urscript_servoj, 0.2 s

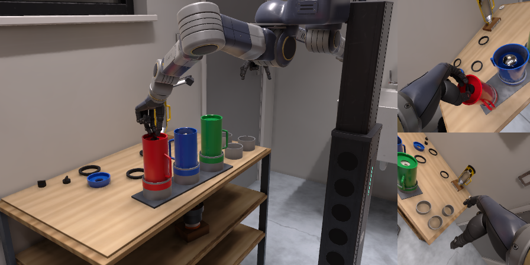R joints 92 76 -75 120 83 -74 3, 394 -309 348, -2 -2 -100, 93 37 -2, 96, tips 15 -12 123, 24 106 124, 6 107 125, -10 40 66, -22 40 59. L joints 80 99 -113 111 75 -31 23, 444 313 250, -2 1 -100, -96 27 2, 20, tips 15 -29 124, 23 -65 125, 6 -64 125, -10 -41 66, -22 -39 59. Torso joints 670. Base. Camera -345 1141 615, 56 -77 -31, -81 -59 -1
servoj([1.6104, 1.3343, -1.3043, 2.0968, 1.4485, -1.2926, 0.0517]) # right
rq_move(0) # right
set_thumb([0.015, -0.012, 0.123]) # right
set_index([0.024, 0.106, 0.124]) # right
set_middle([0.006, 0.107, 0.125]) # right
set_ring([-0.010, 0.040, 0.066]) # right
set_little([-0.022, 0.040, 0.059]) # right
servoj([1.4049, 1.7306, -1.9730, 1.9379, 1.3158, -0.5391, 0.4091]) # left
rq_move(202) # left
set_thumb([0.015, -0.029, 0.124]) # left
set_index([0.023, -0.065, 0.125]) # left
set_middle([0.006, -0.064, 0.125]) # left
set_ring([-0.010, -0.041, 0.066]) # left
set_little([-0.022, -0.039, 0.059]) # left
set_torso([0.670])
set_base([0.000, 0.000, 0.0000])

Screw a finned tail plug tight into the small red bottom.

servoj([1.6114, 1.3318, -1.3074, 2.0968, 1.4458, -1.2905, 0.0502]) # right
set_thumb([0.014, -0.012, 0.123]) # right
set_index([0.025, 0.106, 0.124]) # right
servoj([1.3907, 1.6572, -1.9273, 2.0072, 0.9796, -0.7409, 0.8832]) # left
set_index([0.023, -0.064, 0.125]) # left
set_little([-0.021, -0.039, 0.059]) # left
set_base([0.000, 0.000, 0.0001])
